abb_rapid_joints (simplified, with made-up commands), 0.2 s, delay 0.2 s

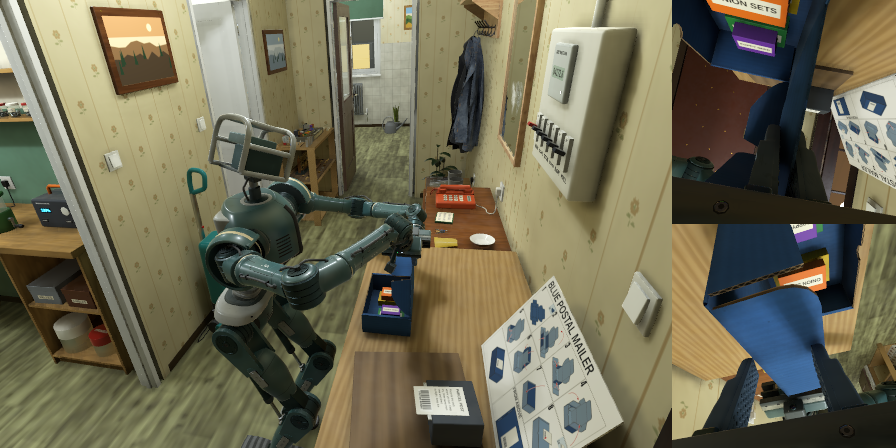R joints 103 35 -92 90 120 -66 -36, 501 -37 229, 4 58 -81, -100 5 -2, 49. L joints 62 39 -56 84 122 -65 -63, 522 61 163, -2 -91 -40, 100 -2 1, 9. Torso joints 376. Base. Camera 565 -1048 856, -23 87 -44, 97 23 -7
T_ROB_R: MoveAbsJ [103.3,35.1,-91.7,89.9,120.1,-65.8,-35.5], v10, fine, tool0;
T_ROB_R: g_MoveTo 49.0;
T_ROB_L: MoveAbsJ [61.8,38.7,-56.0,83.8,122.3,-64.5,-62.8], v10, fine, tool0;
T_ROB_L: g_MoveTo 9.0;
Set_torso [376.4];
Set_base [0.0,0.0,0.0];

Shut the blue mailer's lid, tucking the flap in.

T_ROB_R: MoveAbsJ [102.6,34.6,-92.2,89.6,120.4,-66.2,-35.7], v40, fine, tool0;
T_ROB_R: g_MoveTo 48.4;
T_ROB_L: MoveAbsJ [61.3,39.8,-56.1,85.7,122.1,-63.9,-61.1], v40, fine, tool0;
T_ROB_L: g_MoveTo 49.0;
Set_torso [375.4];
Set_base [0.0,0.3,0.0];
